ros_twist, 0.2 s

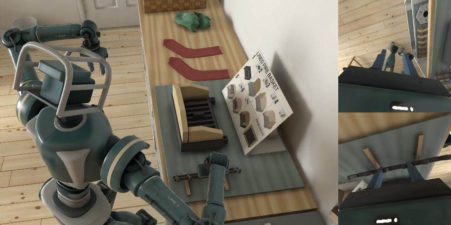R 314 -376 88, 22 23 -95, -71 71 0, 62. L 373 259 285, 0 0 -100, 27 -96 0, 46. Base. Camera -328 -665 1225, 54 40 -74, 59 -81 -1

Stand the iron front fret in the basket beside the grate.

right_twist: {linear: {x: 0.044, y: 0.040, z: 0.058}, angular: {x: -0.52, y: 0.53, z: 0.00}}
right_gripper: {position: 0.052}
left_twist: {linear: {x: 0.000, y: 0.000, z: 0.000}, angular: {x: 0.00, y: 0.00, z: 0.00}}
left_gripper: {position: 0.046}
cmd_vel: {linear: {x: 0.000, y: 0.000}, angular: {z: 0.00}}
